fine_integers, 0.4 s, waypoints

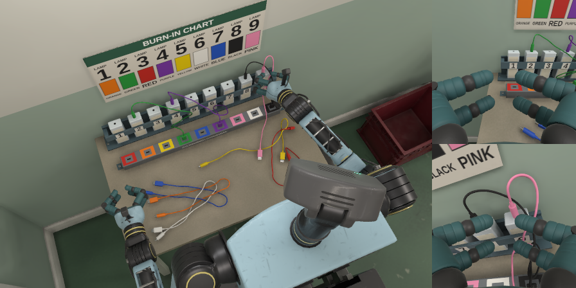R 632 -217 959, 92 7 -39, -5 -96 -28, 22, tips 19 -19 109, 19 19 109, -19 19 109, -19 -20 109. L 422 366 975, 100 0 -9, 0 -100 0, 22, tips 19 19 109, 19 -19 109, -19 -19 110, -19 19 109. Base. Camera -38 223 2125, 39 -14 -91, -37 -93 -1
63187,-21725,95936,-24343,2946,-16032,2217,1858,-1906,10927,1857,1931,10876,-1857,1921,10918,-1857,-1958,10875,42182,36560,97547,-23170,76,-21199,2215,1858,1917,10925,1857,-1918,10928,-1857,-1909,10953,-1857,1893,10895,0,0,0

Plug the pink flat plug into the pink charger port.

56257,-17354,91325,-26361,3904,-7711,2235,1858,-1901,10933,1857,1978,10889,-1857,1962,10919,-1857,-1964,10865,42191,36593,97523,-23170,73,-21190,2199,1858,1901,10947,1857,-1920,10918,-1857,-1926,10965,-1857,1917,10878,1,5,2
